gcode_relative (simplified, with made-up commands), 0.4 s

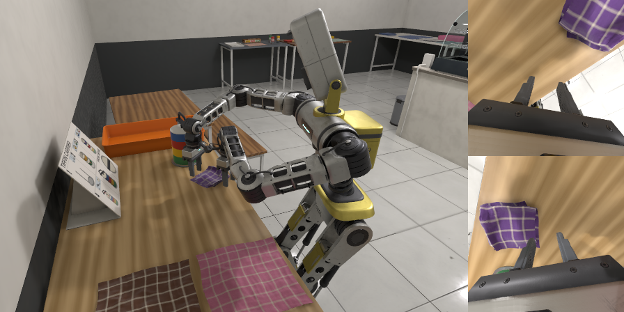R 515 -192 88, 0 0 -100, 54 84 1, 42. L 376 -103 85, 0 1 -100, -61 -79 0, 45. Base. Camera 456 928 760, -9 -88 -48, -100 10 0

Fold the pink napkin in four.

T2 G91 G1 X-0.4 Y0.9 Z0.0
M100 (base) 0.0 0.0 13.7
